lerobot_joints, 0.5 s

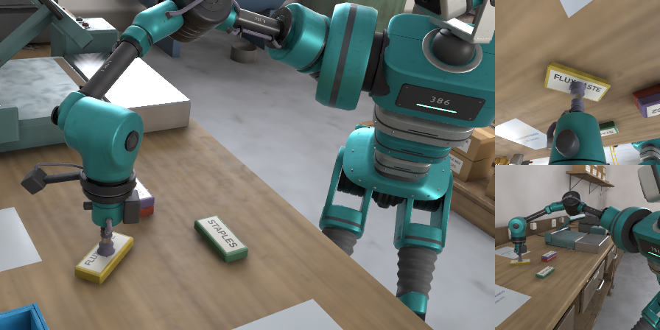R joints -25 130 15 62 -45 64 47, 513 -438 16, 0 0 -100, -87 -49 0, 0. Torso joints 333. Camera 1122 -187 538, -87 -11 -48, -20 97 14
{"j1.pos": -24.8, "j2.pos": 130.0, "j3.pos": 15.4, "j4.pos": 62.2, "j5.pos": -44.8, "j6.pos": 64.0, "j7.pos": 47.5, "grip.pos": 0, "t1.pos": 332.9}

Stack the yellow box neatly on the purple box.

{"j1.pos": -18.6, "j2.pos": 127.8, "j3.pos": 14.3, "j4.pos": 66.0, "j5.pos": -48.1, "j6.pos": 66.3, "j7.pos": 41.8, "grip.pos": 0, "t1.pos": 332.9}
